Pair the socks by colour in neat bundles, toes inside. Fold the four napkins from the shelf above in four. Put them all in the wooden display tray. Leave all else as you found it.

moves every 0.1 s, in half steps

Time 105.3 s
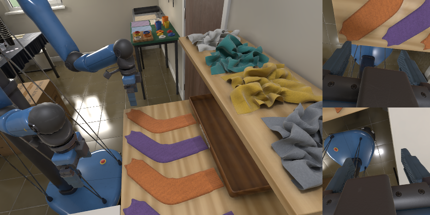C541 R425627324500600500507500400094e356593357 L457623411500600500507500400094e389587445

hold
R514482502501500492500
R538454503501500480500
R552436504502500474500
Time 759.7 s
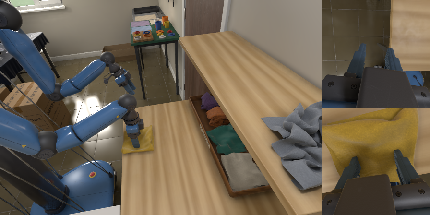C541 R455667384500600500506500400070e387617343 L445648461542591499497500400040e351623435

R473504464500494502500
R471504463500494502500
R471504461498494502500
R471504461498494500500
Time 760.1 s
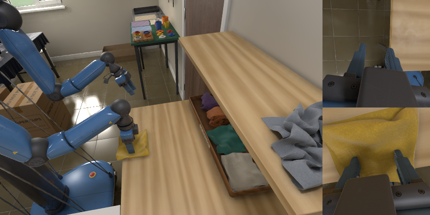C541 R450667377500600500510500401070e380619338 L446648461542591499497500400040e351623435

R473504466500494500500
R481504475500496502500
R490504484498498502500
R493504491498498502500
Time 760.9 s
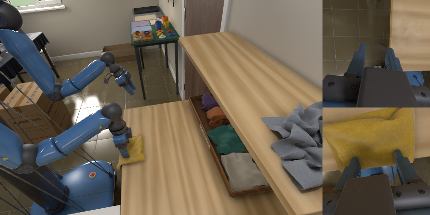C541 R445664371503600501514500401070e373621334 L446648461542591499497500400040e351623435

R486460498505516480500
R486460498505518479500
R486462498505516480500
R490478499504510488500
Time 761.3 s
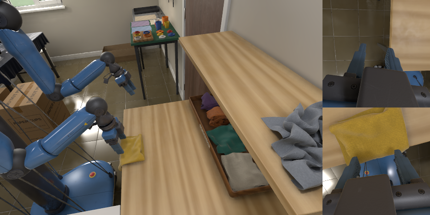C541 R442655370519598503502503400070e365623330 L445648461542591499497500400040e351623435

hold
R502500500
hold
hold
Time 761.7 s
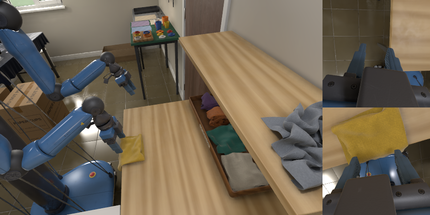C541 R442655370520598503500503400070e364623330 L446648461542591499497500400040e351623435

hold
hold
hold
hold
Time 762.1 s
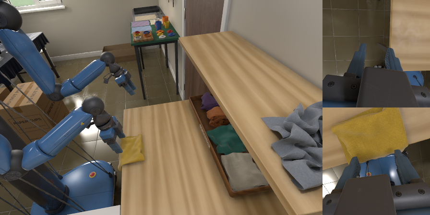C541 R441655370520598503501503400070e364623330 L446648461542591499497500400040e351623435

hold
hold
hold
hold
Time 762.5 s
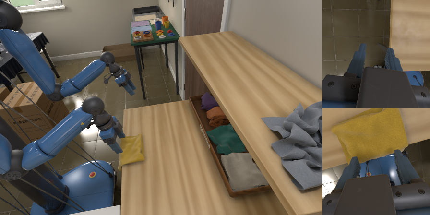C541 R442655370520598503501503400070e365623330 L446648461542591499497500400040e351623435

R496498499495490491500
R494498497492480483500
R492498497493478479500
R492496499493478479500
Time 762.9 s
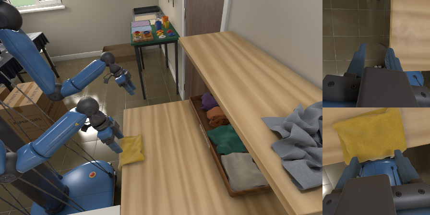C541 R441654370528596502510499401070e359623327 L446648461542591499497500400040e351623435

R492496499493478479500
R494498497495478481500
R494498497495478481500
R492496499493478479500
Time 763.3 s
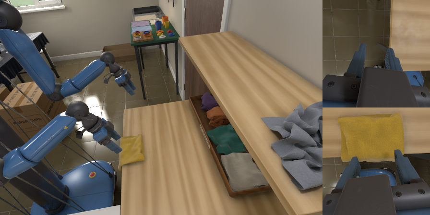C541 R439654370544590504528490405070e352623321 L446648461542591499497500400040e351623435

R492496499493478479500
R492496501493478481500
R494496501493478481500
R494496499493478479500
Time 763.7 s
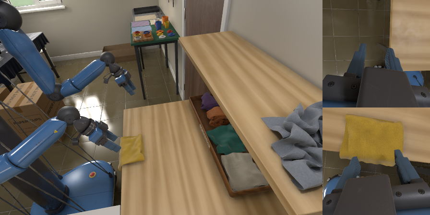C541 R437653370556582507542479412070e345621314 L445648461542591499497500400040e351623435

R492496499495478479500
R490494501495478481500
R492494501493478481500
R492496501493478479500
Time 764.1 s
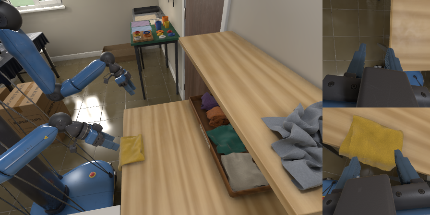C541 R436652370566574513551469420070e338619307 L446648461542591499497500400040e351623435

R492496501493478479500
R492498501493480479503
R494504497489484478500
R494512497483488477504
